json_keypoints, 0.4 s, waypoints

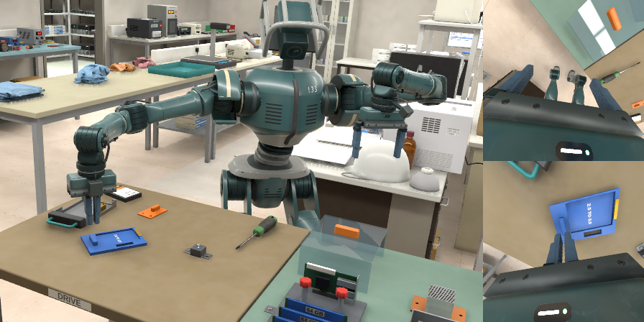R 457 -609 76, 1 0 -100, -31 95 0, 6. L 486 126 259, 0 0 -100, 0 -100 0, 110. Base. Camera 1694 -521 640, -93 21 -31, 20 98 6
{"right": {"points": [456.4, -609.4, 196.2, 461.1, -621.4, 76.2, 453.0, -596.2, 76.3]}, "left": {"points": [486.1, 125.8, 378.8, 486.2, 60.8, 258.8, 486.1, 190.8, 258.8]}, "base": [0.0, 0.0, 0.000]}

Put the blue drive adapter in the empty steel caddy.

{"right": {"points": [452.1, -610.5, 168.0, 460.5, -633.6, 47.9, 445.1, -586.0, 48.1]}, "left": {"points": [486.2, 125.7, 378.8, 486.3, 60.7, 258.8, 486.2, 190.7, 258.8]}, "base": [0.2, -0.4, 0.001]}
